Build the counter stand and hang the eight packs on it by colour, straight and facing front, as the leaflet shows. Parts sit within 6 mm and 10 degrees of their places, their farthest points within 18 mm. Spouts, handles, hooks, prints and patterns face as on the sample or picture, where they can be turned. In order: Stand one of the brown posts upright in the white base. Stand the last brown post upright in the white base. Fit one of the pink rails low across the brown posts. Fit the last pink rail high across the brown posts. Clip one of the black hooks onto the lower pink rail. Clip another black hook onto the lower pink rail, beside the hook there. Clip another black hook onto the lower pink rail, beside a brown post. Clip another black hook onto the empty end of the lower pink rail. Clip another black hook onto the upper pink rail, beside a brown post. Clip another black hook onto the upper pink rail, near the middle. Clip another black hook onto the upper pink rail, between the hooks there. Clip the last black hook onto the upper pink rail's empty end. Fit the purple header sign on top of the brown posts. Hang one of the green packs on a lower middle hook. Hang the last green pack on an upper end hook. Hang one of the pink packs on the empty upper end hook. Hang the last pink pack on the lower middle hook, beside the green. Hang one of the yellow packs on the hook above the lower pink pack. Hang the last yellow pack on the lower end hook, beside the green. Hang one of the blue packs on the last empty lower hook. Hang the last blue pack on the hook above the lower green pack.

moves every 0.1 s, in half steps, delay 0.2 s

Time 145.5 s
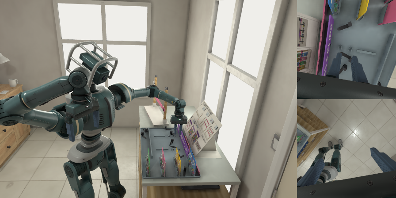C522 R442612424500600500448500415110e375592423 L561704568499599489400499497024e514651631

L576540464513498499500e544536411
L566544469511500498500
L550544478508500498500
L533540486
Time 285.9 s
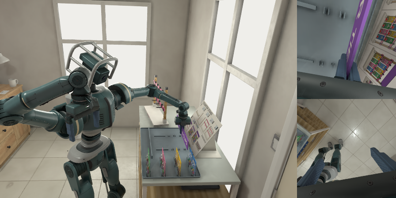C522 R442612424500600500448500415110e375592423 L566710595502600502600498506004e506643640

L462396496
L461398501500498500500
L461400505501498498500
L462402511501496498500
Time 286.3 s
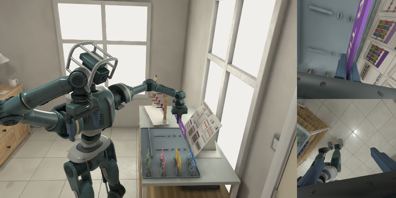C522 R442612424500600500448500415110e376592423 L558687594503600502600496508004e501635645

L461402520499496497500
L460406529
L458414542501498498500e460476521
L458424556501498498500
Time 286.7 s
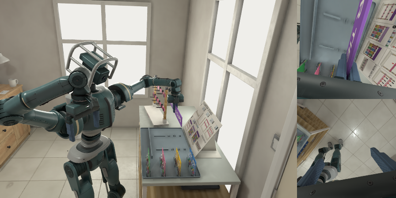C522 R442612424500600500448500415110e376592423 L550666597506600502599494511004e495629648

L458436571501498498500e426452525
L461446582501496498500e404430523
L463456588e390420514
L466466595499498497500e394434505
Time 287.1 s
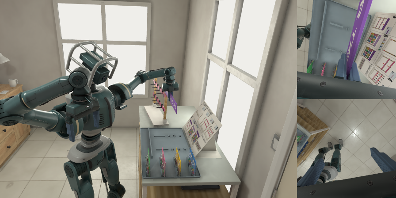C522 R442612424500600500448500415110e375592423 L541651610507600503599493512004e480619654

L467476601501498496500e405456500
L471482603502496497500e423480500
L471488606502496497500e438496500
L473490607
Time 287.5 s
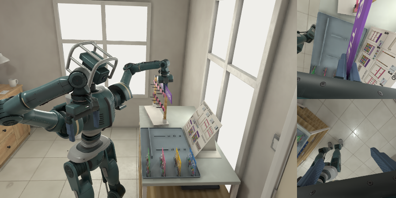C522 R442612424500600500448500415110e375592423 L534644631509600503599491514004e459609654

L473492607501498498500
L473494607502496497500
L475498608
L475498608502498497500
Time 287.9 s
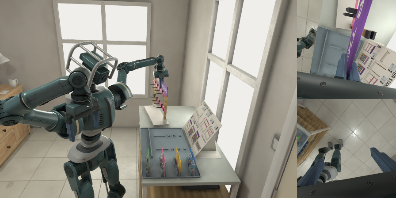C522 R442612424500600500448500415110e375592423 L528642653511599503598489516004e450611654

L476498606501498498500
L476498606501496498500
L476498606502496497500
L477500604
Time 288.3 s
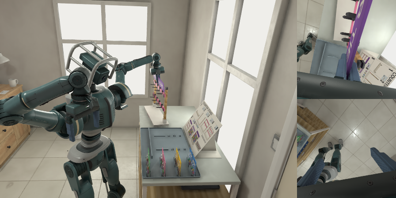C522 R442612424500600500448500415110e375592423 L522641676512599503598487518004e448613655

L486500598501498498500
L498502587
L518504567502498501500
L538506549
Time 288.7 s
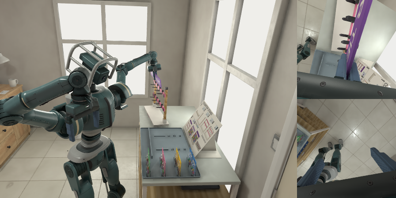C522 R442612424500600500448500415110e375592423 L518641698514599503597485520004e454613656

L551506528502500504500
L552508515501500506500
L542508506
L527506503
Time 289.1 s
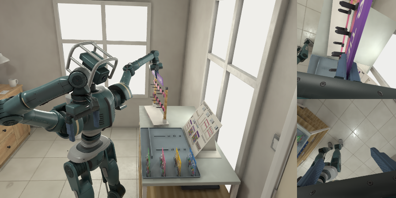C522 R442612424500600500448500415110e375592423 L525642707512599504597487520004e471612654

L511502502500500500500
hold
hold
hold
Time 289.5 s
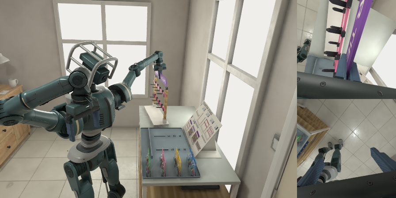C522 R442612424500600500448500415110e375592423 L530643708511599504597489520004e476612653

L503500499499500502500
L502502501498500503500
L503506499498500503500
L503510499497500505500
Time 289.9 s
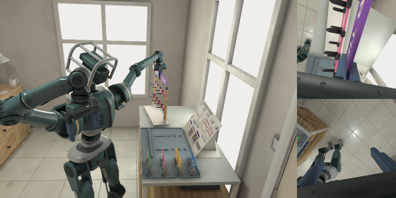C522 R442612424500600500448500415110e375592423 L530643708510599503597490521004e478612652

L502514501498500506500
L502518501500500507500
L502522501500500507500
L500522500497500508500
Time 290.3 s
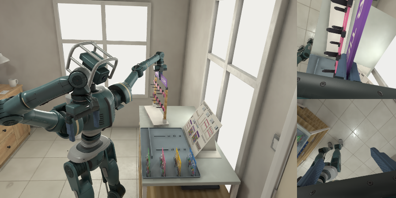C522 R442612424500600500448500415110e375592423 L530646708506600502598494521004e482613651

L500518500498500506500
L500512500
L500504500
hold
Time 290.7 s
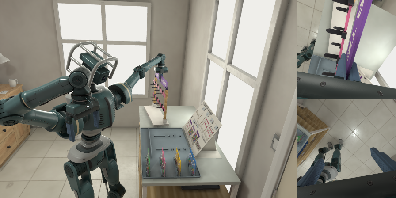C522 R442612424500600500448500415110e375592423 L530650708502600501598498521004e484615651

hold
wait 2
L502500501500498500500
hold
L504500501499498502500
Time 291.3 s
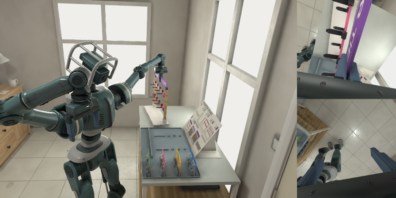C522 R442612424500600500448500415110e375592423 L530650708502600501598498521004e485615650

L503500499500498500500
L501502498500498500500
hold
hold
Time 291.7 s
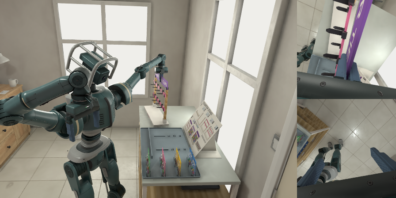C522 R442612424500600500448500415110e375592423 L531650708501600501597498523004e486615650

L500500500500500500526
hold
hold
hold
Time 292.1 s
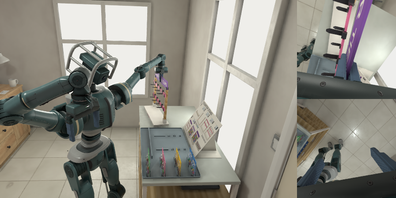C522 R442612424500600500448500415110e375592423 L531650708501600501597498523013e486615650

hold
hold
L500498500
L502492501499500497500
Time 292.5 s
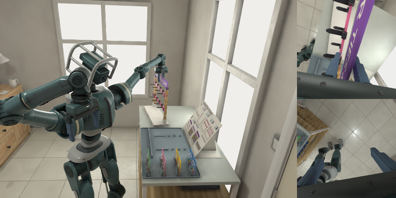C522 R442612424500600500448500415110e375592423 L531650708501600501597498523030e486615650

L503484499501500496500
L503472499502500489500
L500458500504500483500
L494446501505500482500
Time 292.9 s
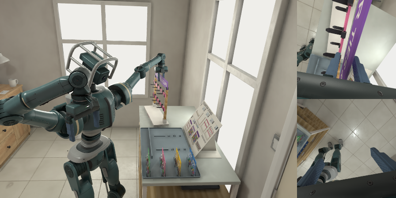C522 R442612424500600500448500415110e375592423 L532647708505600501597494522030e484613650

L491440499506500480540e444474509
L476446494505500482540
L453460488503500485540
L437476487501500491538
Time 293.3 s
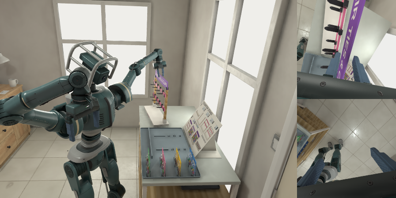C522 R442612424500600500448500415110e375592423 L529635707519598505596480522038e472609653

L431488486
L447496487
L466498490
L484500495
